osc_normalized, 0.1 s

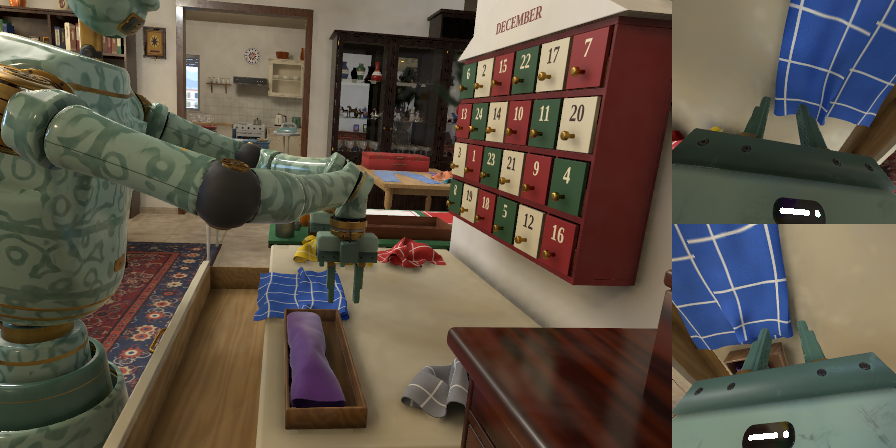R 613 -104 788, 0 -1 -100, 100 0 0, 38. L 615 117 790, 0 -1 -100, -100 2 0, 38. Base. Camera 481 -964 1118, 12 97 -21, 99 -11 6

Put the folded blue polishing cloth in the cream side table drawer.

[-0.006, 0.001, -0.032, 0.000, 0.000, 0.000, 0.31, 0.001, -0.001, -0.034, 0.000, 0.000, 0.000, 0.32, 0.000, 0.000, 0.000]
